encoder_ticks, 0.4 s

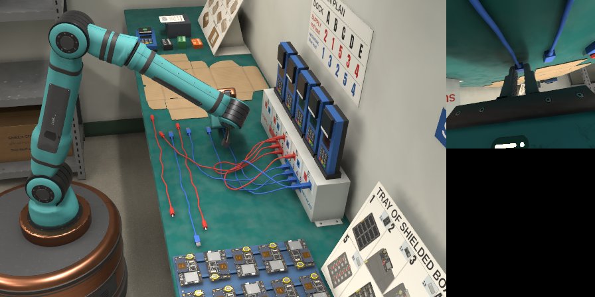R joints 16 11 110 47 80 -123, 690 -12 22, 1 74 -67, -100 1 0, 14. Base. Camera 305 -1656 1098, 19 80 -57, 98 -21 3
2229,2168,3301,2582,2957,653,14,0,0,2048

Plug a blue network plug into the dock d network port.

2271,2119,3274,2611,2938,771,0,0,0,2048
